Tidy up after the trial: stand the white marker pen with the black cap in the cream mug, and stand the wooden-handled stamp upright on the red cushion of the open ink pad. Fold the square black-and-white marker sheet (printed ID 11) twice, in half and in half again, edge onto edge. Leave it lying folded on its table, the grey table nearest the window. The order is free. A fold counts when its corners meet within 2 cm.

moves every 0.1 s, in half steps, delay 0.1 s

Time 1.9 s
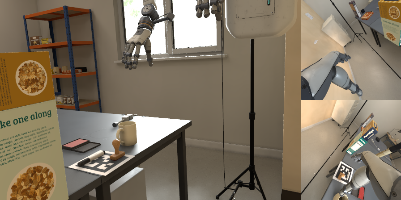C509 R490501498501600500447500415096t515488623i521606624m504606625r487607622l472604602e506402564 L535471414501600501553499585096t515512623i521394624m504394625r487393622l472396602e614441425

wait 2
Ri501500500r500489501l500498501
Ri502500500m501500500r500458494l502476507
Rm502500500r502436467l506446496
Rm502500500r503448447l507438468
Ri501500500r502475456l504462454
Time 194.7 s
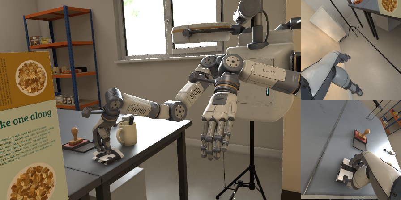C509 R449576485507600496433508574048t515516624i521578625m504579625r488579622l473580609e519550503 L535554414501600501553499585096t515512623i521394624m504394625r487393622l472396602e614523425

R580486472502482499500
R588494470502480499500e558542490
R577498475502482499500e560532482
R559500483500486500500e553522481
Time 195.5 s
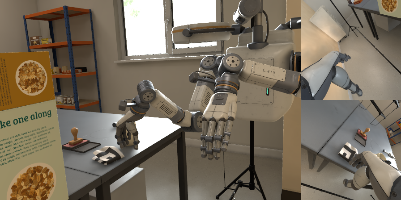C509 R473573478507600498420507560049t515514624i521579625m504579625r488580622l472582609e535560499 L535554414501600501553499585096t515512623i521394624m504394625r487393622l472396602e614523425

R483512493498502501500
R464522487496504502500
R453528484496506502500
R449532484497508504500
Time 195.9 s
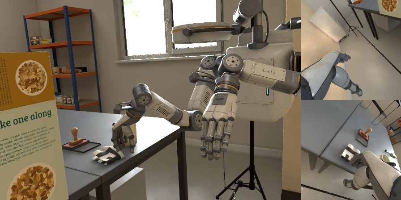C509 R466577476506600496422508562049t515514624i521579625m504579625r488580622l472582609e532558498 L535554414501600501553499585096t515512623i521394624m504394625r487393622l472396602e614523425

R458528493497506504500
R471522501
R483516507
R489514508
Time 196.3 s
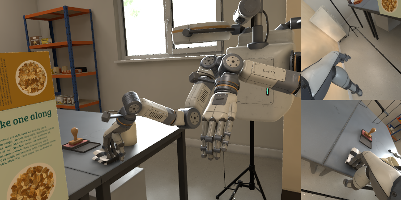C509 R459582475505600494424507564049t515514624i521579625m504579625r488580622l472582609e529556498 L535554414501600501553499585096t515512623i521394624m504394625r487393622l472396602e614523425

R490514507
R492514506
R496514505
R499514503
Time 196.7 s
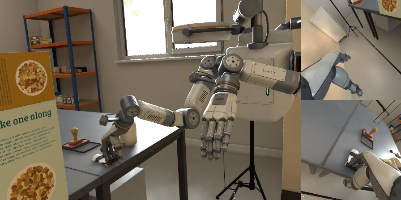C509 R458585476505600495424507564049t515514624i521579625m504579625r488580622l472582609e529557499 L535554414501600501553499585096t515512623i521394624m504394625r487393622l472396602e614523425

R502512499m500500501
R504510498
hold
R504504498i500500501
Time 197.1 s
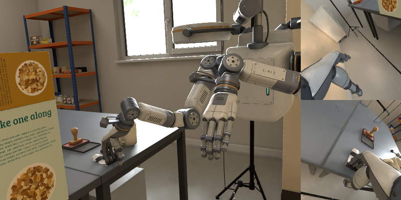C509 R458587476504600495423507564050t515514624i521579625m504579625r488580622l472582609e529557500 L535554414501600501553499585096t515512623i521394624m504394625r487393622l472396602e614523425

R511490494m499500500
R519476497
R530474514
R536484533
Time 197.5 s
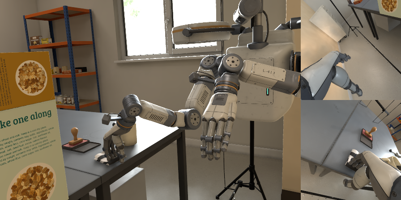C509 R462583477504600494424507564050t515514624i521580626m503579625r488580622l472582609e531558500 L535554414501600501553499585096t515512623i521394624m504394625r487393622l472396602e614523425

R530498541m501500500
R520510539500500500500
R507520526
R498526513
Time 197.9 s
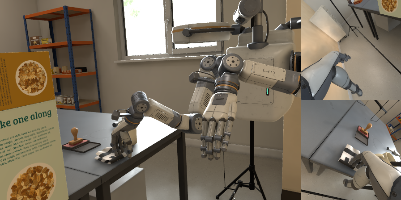C509 R466584485504600494423507564050t515514624i521580626m504579625r488580622l472582609e535564504 L535554414501600501553499585096t515512623i521394624m504394625r487393622l472396602e614523425

R496520502i500500499
R500512500
hold
R502504499
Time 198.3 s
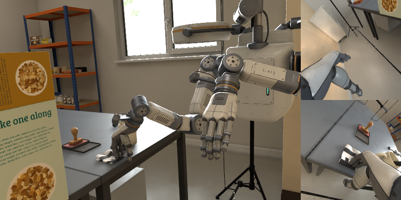C509 R466587485504600494423507564049t515514624i521579625m504579625r488580622l472582609e536565505 L535554414501600501553499585096t515512623i521394624m504394625r487393622l472396602e614523425

R506492495m499501500
R511478490
R518466486
R527460486503498501500
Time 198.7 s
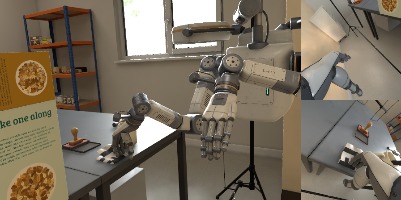C509 R468583484504600494423507564050t515514624i521579625m503580625r488580622l472582609e536564503 L535554414501600501553499585096t515512623i521394624m504394625r487393622l472396602e614523425

R537460489505496502500
R545460492509494504500m501500500
R540468495510494502500
R529476496507494501500e518498486
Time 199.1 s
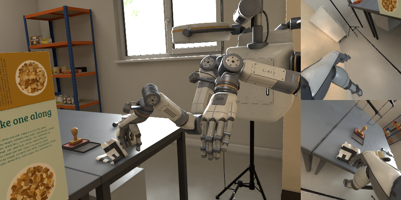C509 R477574482502600500421501561050t515514624i521579625m504580625r488580622l472582609e539564502 L535554414501600501553499585096t515512623i521394624m504394625r487393622l472396602e614523425

R514488497e516498487
hold
hold
hold
R500500500
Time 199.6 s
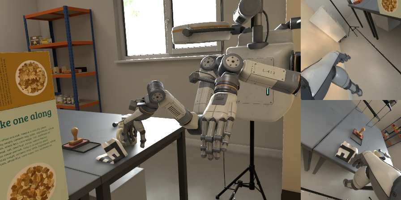C509 R478573482502600502420501560050t515514624i521579625m504580625r488580622l472582609e541564500 L535554414501600501553499585096t515512623i521394624m504394625r487393622l472396602e614523425

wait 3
R494498501505498504500t500488500i500512500m500512500r500512500l500510499
R489498501508496511500t500480500i500519500m500519500r500519500l500517496
R484498504511494517500i500517500
R480496506512492519500
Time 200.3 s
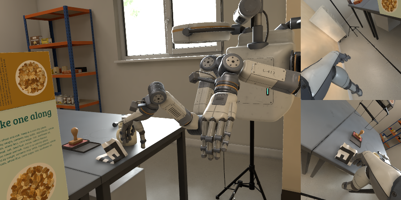C509 R476572482494600507419491558084t515497625i521596625m504596625r488597622l472597606e541565502 L535554414501600501553499585096t515512623i521394624m504394625r487393622l472396602e614523425

R480494506512492519500
R480496504513492520500r500501500
R479496507513492520500
R479496507513492520500
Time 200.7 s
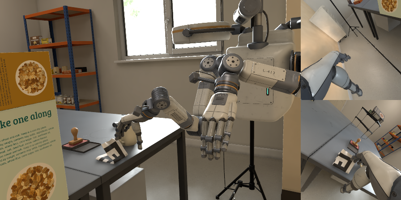C509 R471571484479597515418474551089t515494624i521599625m504598625r488599622l472598606e541567506 L535554414501600501553499585096t515512623i521394624m504394625r487393622l472396602e614523425

R479498507513492520500
R478502509513494520500
R477504512514498522500
R477506512514498522500
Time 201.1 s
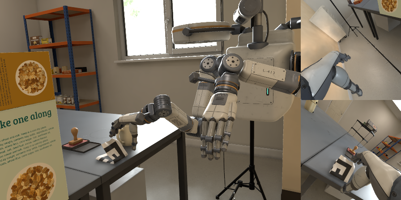C509 R465571486463590524422456544089t515494624i521599625m504598625r488599622l472598606e540570512 L535554414501600501553499585096t515512623i521394624m504394625r487393622l472396602e614523425

R476510515510498519500
R476516515508500516500
R476526515506500511500e484504529
R478532514e478500532
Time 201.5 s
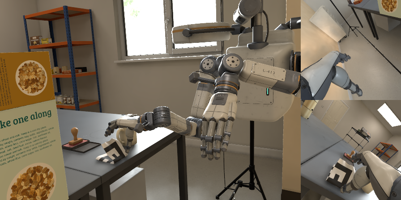C509 R460574489453583529427444540089t515494624i521599625m504598625r488599622l472598606e539571518 L535554414501600501553499585096t515512623i521394624m504394625r487393622l472396602e614523425

R480534513e483500524
R483528511t500502500i500499500r500498500l500499500
R492518506t500505501i500496501m500498500
R499508503t500504500i500495500m500495500r500496500l500498501
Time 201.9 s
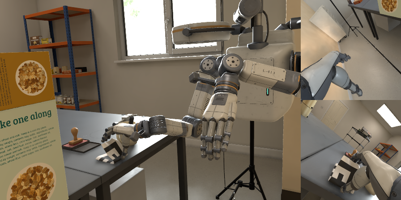C509 R456580492452583529427444540086t515496625i521598625m504598625r488598622l473595607e536571522 L535554414501600501553499585096t515512623i521394624m504394625r487393622l472396602e614523425

R502504499499500498500i500498500m500499500r500496500
R501504497498500496500t500506500i500497500m500498500r500495500l499499500
R502504499497500495500t500499500i500499500
R502504499495500491500t500503500i500497500m500497500r500497500l500498501
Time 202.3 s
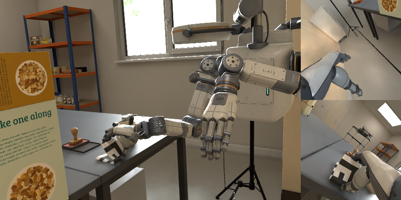C509 R457581492454584528426446541078t515501625i521593626m504595625r488593622l472593607e537571521 L535554414501600501553499585096t515512623i521394624m504394625r487393622l472396602e614523425

R498504501493500488500i500497500m500495500
R496506502493500486500i500499500m500499500r500497500l500498501
R496506502491500482500t500507500i500496500m500498500
R498506501489500483500t500502500i500498500m500497500
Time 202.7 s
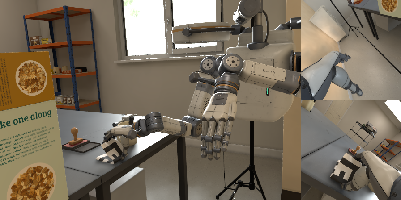C509 R456583492464590523421457544072t515504625i521591625m504592625r488590622l472592608e536571520 L535554414501600501553499585096t515512623i521394624m504394625r487393622l472396602e614523425

R498504501493500490500t500502500i500498500m500498500r500496500l500496501
R500500500498500496500t500499500m500498500r499500500l500499500
Rt500503500i500498500r500496500l500496501
Rt500508500i500495500m500498500r500497500
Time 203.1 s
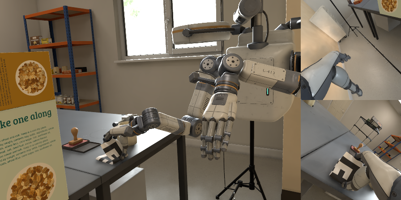C509 R457583492469593520419463545068t515506625i521589625m504590625r487588622l472589609e536570519 L535554414501600501553499585096t515512623i521394624m504394625r487393622l472396602e614523425

Rt500499500i500501500m500499500r500502500l500501500
Ri500502500
Rl501503499
Rr500501500
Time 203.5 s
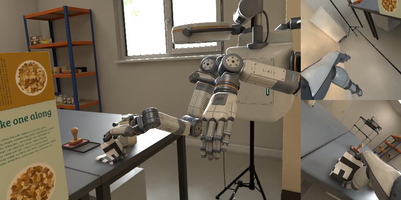C509 R457583491468593520419462545068t515506625i521589625m504589625r487589622l472590609e536570519 L535554414501600501553499585096t515512623i521394624m504394625r487393622l472396602e614523425

Rt500494500i500505500m500505500r500505500l500505498
R498494496500498500500
R497488490500494500500l500503499
R495490487500488500500i500501500r500501500
R492498489499486498500
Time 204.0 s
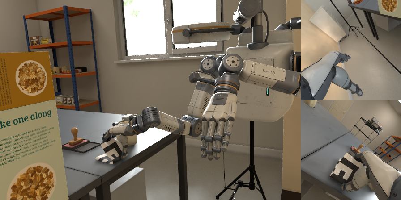C509 R456582490468593519417462542078t515500625i521593625m504593625r487594622l472595607e535570519 L535554414501600501553499585096t515512623i521394624m504394625r487393622l472396602e614523425

R492506493496488493500
R493508495494490489500
R493510499495494487500
R494512501494498485500
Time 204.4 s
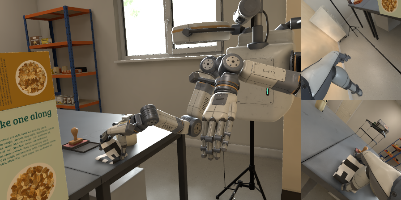C509 R455583488472595514412469536078t515500625i521594626m504593625r487594622l473594607e534569519 L535554414501600501553499585096t515512623i521394624m504394625r487393622l472396602e614523425

R495512503494500485500
R496510502494500485500
R498506501493502488500
R498504501495500491500
